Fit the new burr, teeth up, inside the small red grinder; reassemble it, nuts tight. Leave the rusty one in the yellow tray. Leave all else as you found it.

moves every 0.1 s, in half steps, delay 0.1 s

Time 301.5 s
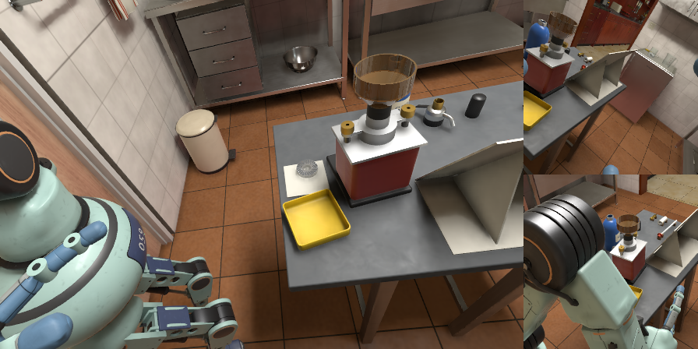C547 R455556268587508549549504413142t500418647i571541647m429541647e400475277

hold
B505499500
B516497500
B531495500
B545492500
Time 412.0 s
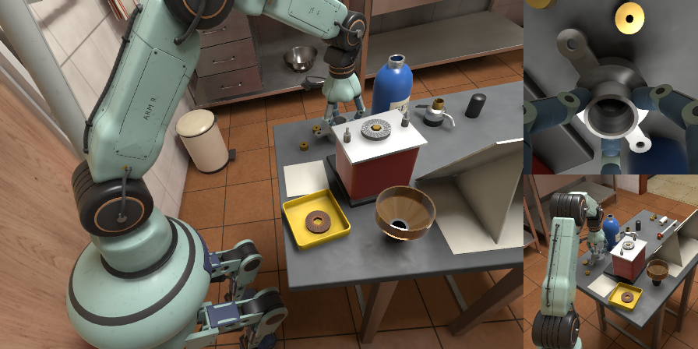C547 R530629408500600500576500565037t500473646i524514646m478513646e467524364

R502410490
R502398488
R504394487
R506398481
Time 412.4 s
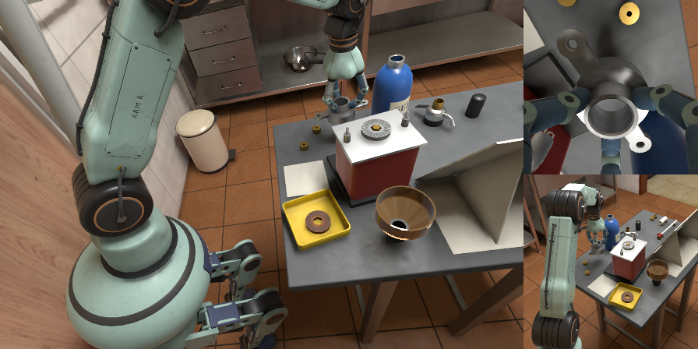C547 R530609406500600500576500565037t500473646i524514646m478513646e462517360

R507404471500502500500
R511416453
R516430436
R519444420500500502500i477485488m522486488
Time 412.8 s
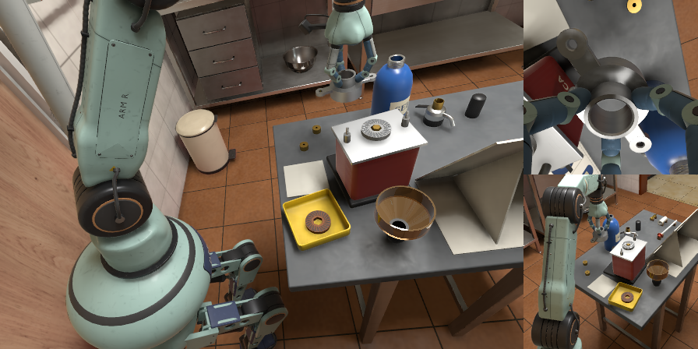C547 R532589397501600500577499564037t500473646i524514646m478513646e458512354

R520454410
R521466404
R522478402500502500500
R520498414
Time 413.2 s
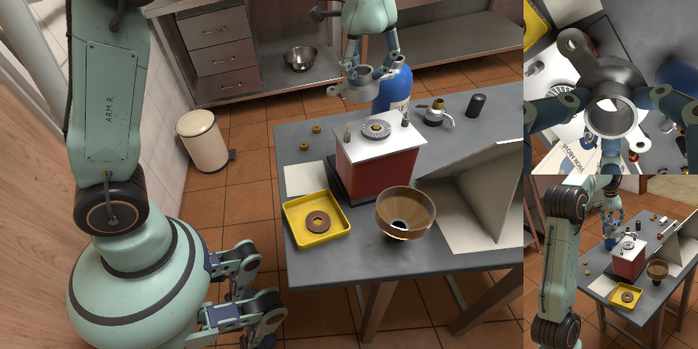C547 R536580377500600501577500564037t500473646i524514646m478513646e456510346

R515516428
R511530451
R507534473
R502528490
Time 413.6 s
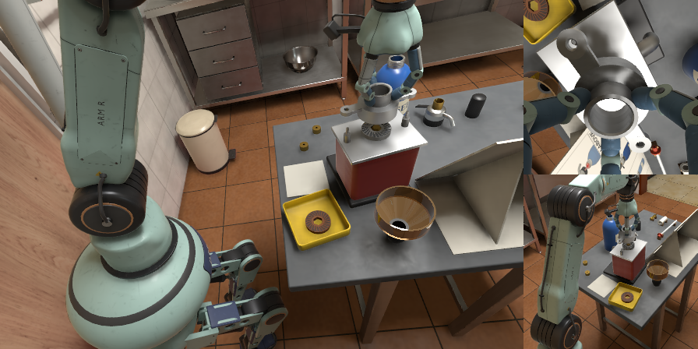C547 R540584364500600501577500564037t500473646i524514646m478513646e457510344

R500516498
R500506500
hold
hold
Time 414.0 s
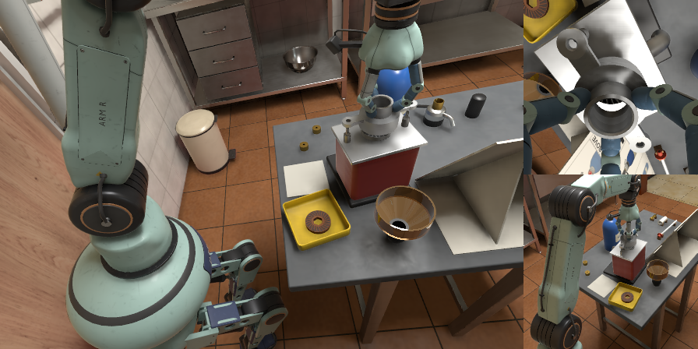C547 R540588363500600500577500564037t500473646i524514646m478513646e457510344

R498502500
R498506500
R498510500
R498514502
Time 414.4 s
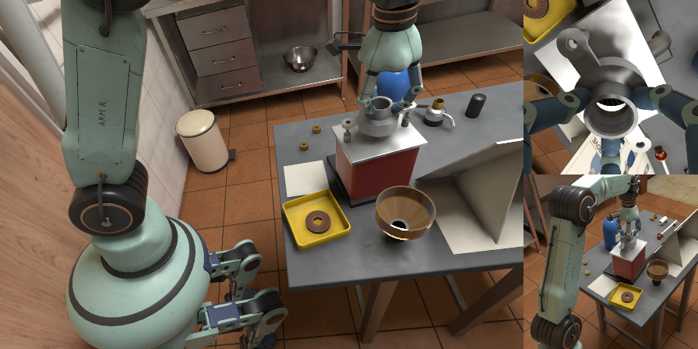C547 R540589363500600500577500564037t500473646i524514646m478513646e457510344

R500516502
R500516500
R500516500
R500514500
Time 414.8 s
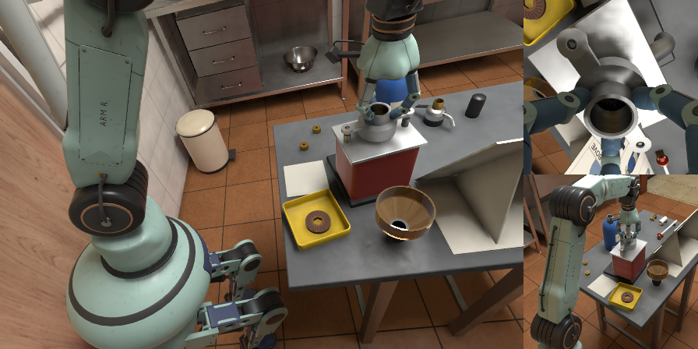C547 R539593363500600500577500564037t500473646i524514646m478513646e458510344

R500510500
R500506500
R500504500m521485488
hold
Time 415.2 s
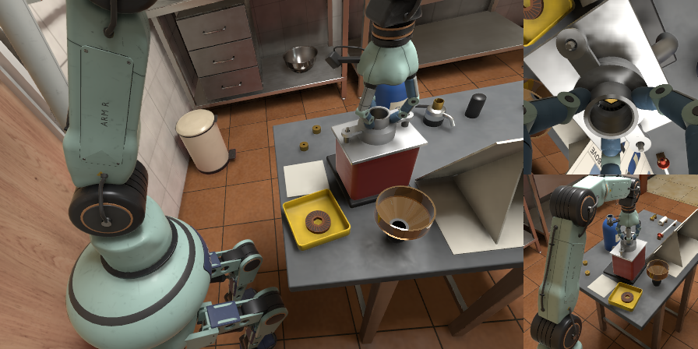C547 R540594363500600500577500564037t500473646i524514646m478512646e458510344

hold
Rt500510497i488492495m511492495
R498500500t500501500i500499500m501500500
Rt500498500i502501500m498501500
Rt500496500i503502500m497502500
Rt500494500i505503500m493504500
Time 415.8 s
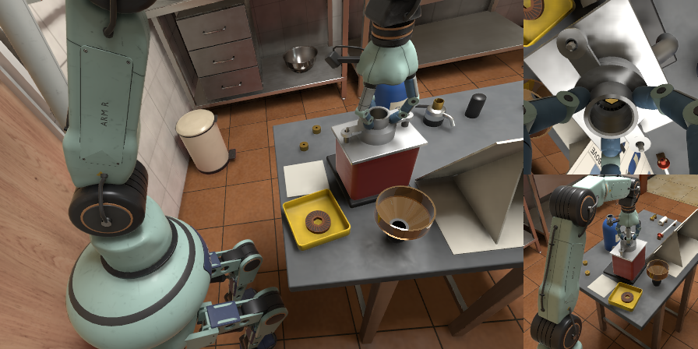C547 R539594363500600500577500564041t500472646i526515646m477513646e458510344

Rt500494500i505503500m493504500
Rt500497500i503501500m495503500
R502498500i500500501m499501500
R502492500t500501500i499499500
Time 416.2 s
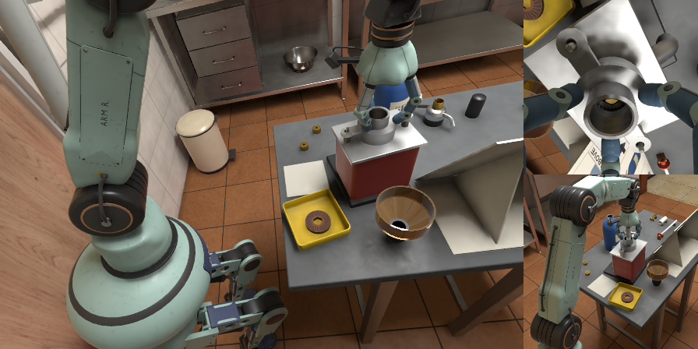C547 R539594363500600500577500564054t500465646i530517646m470517646e458510344

R500486500
R496472501500498500500
R493458507500496500500
R480456523500490500500
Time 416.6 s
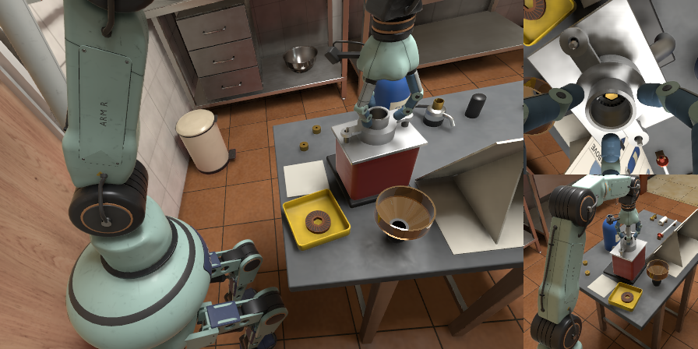C547 R539590364500600500576500565052t500466646i529517646m471517646e457509344

R465466538500482500500
R448480554500474500500
R437496566500468500500
R435512569500464500500
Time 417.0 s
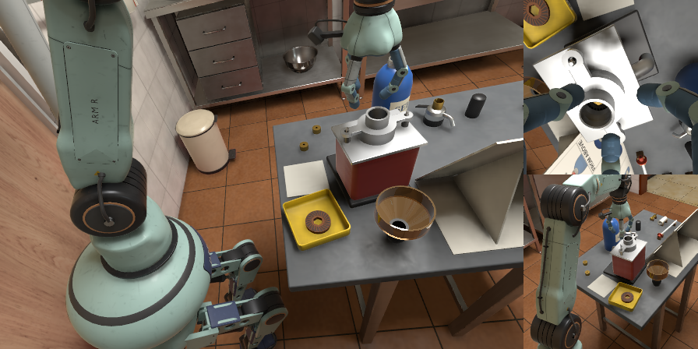C547 R530584373500600500566500575052t500466646i529517646m471517646e449506345

R435528567500464500500
R443548559502464500500
R452564550502464502500
R460578542500464502500
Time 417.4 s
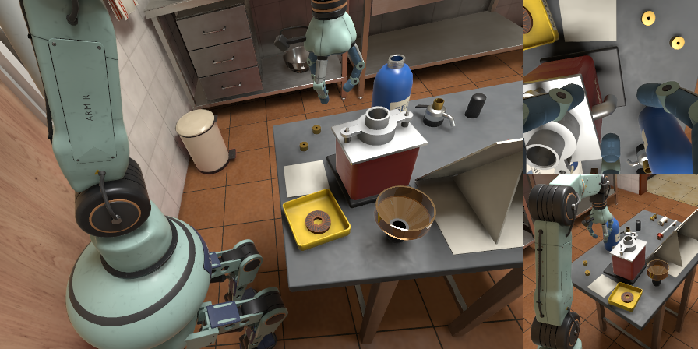C547 R517592387501600500542500591052t500466646i529517646m471517646e445504347

R465586536500464500500
R468590533502464500500
R470594529502464500500
R475594526502464500500
